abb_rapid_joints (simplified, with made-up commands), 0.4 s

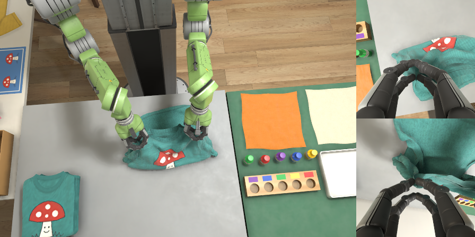R joints -26 -34 42 107 140 116 54, 391 -48 159, 32 14 -94, -39 92 0, 0, tips 18 -8 147, 18 7 148, -18 4 147, -18 -5 147. L joints -4 -40 39 115 43 -119 123, 378 166 158, 31 -7 -95, -21 -98 0, 0, tips 18 3 147, 18 -6 149, -18 -6 147, -18 10 148. Torso joints 804. Base. Camera 651 72 1179, -32 3 -95, 10 100 0
T_ROB_R: MoveAbsJ [-26.2,-33.8,41.6,107.2,140.3,116.3,54.0], v10, fine, tool0;
T_ROB_R: g_MoveTo 0.0;
T_ROB_R: Set_thumb [18.1,-8.2,147.2];
T_ROB_R: Set_index [18.4,6.8,147.6];
T_ROB_R: Set_middle [-18.4,4.1,146.8];
T_ROB_R: Set_ring [-18.4,-4.9,146.6];
T_ROB_L: MoveAbsJ [-3.9,-39.8,39.5,115.0,42.8,-118.6,122.9], v10, fine, tool0;
T_ROB_L: g_MoveTo 0.0;
T_ROB_L: Set_thumb [18.4,2.6,147.1];
T_ROB_L: Set_index [18.4,-6.1,148.8];
T_ROB_L: Set_middle [-18.4,-6.1,147.2];
T_ROB_L: Set_ring [-18.4,9.5,147.5];
Set_torso [803.6];
Set_base [0.0,0.0,0.0];

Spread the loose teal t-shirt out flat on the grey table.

T_ROB_R: MoveAbsJ [-26.2,-31.8,48.6,105.4,131.3,126.8,53.0], v150, fine, tool0;
T_ROB_R: Set_thumb [18.2,25.3,124.4];
T_ROB_R: Set_index [18.4,-38.2,111.7];
T_ROB_R: Set_middle [-18.4,-38.2,111.5];
T_ROB_R: Set_ring [-18.4,36.5,112.3];
T_ROB_L: MoveAbsJ [-5.2,-38.3,49.0,111.3,47.2,-128.7,133.6], v150, fine, tool0;
T_ROB_L: Set_thumb [18.4,-29.9,123.5];
T_ROB_L: Set_index [18.4,42.0,108.9];
T_ROB_L: Set_middle [-18.4,36.9,112.3];
T_ROB_L: Set_ring [-18.4,-36.4,112.5];
Set_base [0.1,0.0,0.0];
